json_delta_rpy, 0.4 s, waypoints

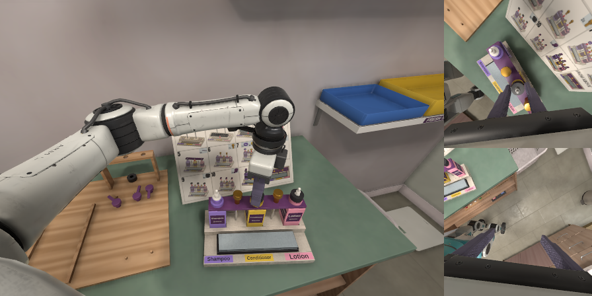R 297 -412 386, 0 0 -100, 0 -100 0, 128. L 487 95 157, 0 1 -100, 100 8 0, 40. Base. Head 26 38. Camera 148 38 575, 71 34 -62, 44 -90 0

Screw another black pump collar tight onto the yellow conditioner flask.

{"right": {"position": {"x": 0.0, "y": 0.1, "z": 0.2}}, "left": {"position": {"x": -0.1, "y": 0.6, "z": 0.1}, "rotation": {"roll": 0.0, "pitch": 0.1, "yaw": 5.5}}, "base": {"forward": 0.0, "left": -0.1, "turn_left": 0.0}}
